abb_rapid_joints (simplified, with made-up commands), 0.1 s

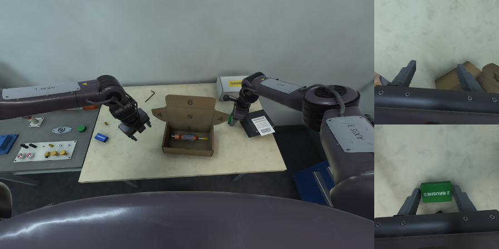R joints 74 24 -113 44 -54 15 -139, 597 -254 796, 2 10 -99, 97 -25 0, 62. L joints 86 50 -109 106 -64 -14 13, 459 206 902, 12 -3 -99, 74 -66 11, 77. Torso joints 808. Base. Head 0 58. Camera 126 0 1504, 52 0 -85, 0 -100 0
T_ROB_R: MoveAbsJ [73.9,24.1,-113.0,43.7,-54.4,14.5,-139.1], v10, fine, tool0;
T_ROB_R: g_MoveTo 61.7;
T_ROB_L: MoveAbsJ [86.1,49.5,-109.1,106.2,-63.7,-13.6,13.0], v10, fine, tool0;
T_ROB_L: g_MoveTo 77.1;
Set_torso [807.7];
Set_base [0.0,0.0,0.0];
Set_head [0.0,58.1];

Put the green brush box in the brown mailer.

T_ROB_R: MoveAbsJ [73.9,24.0,-113.1,43.6,-54.5,14.6,-139.2], v10, fine, tool0;
T_ROB_R: g_MoveTo 58.7;
T_ROB_L: MoveAbsJ [87.9,56.9,-111.7,104.5,-61.4,-10.4,-11.0], v400, fine, tool0;
Set_head [-0.1,58.0];
